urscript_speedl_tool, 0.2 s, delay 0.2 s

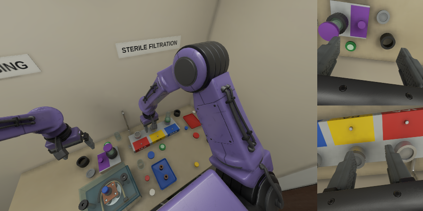R -53 563 389, 0 100 1, -84 0 -54, 48. L -349 463 202, 0 100 0, -90 0 -43, 94. Base. Camera 695, 0 69 73, 100 0 0

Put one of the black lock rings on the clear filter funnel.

speedl(in_tool([-0.059, -0.205, -0.100, 0.00, -0.02, 0.05]), a=5) # right
rq_move(48) # right
speedl(in_tool([0.000, 0.000, 0.000, 0.00, 0.00, 0.00]), a=5) # left
rq_move(0) # left
set_base([0.000, 0.000, 0.00])
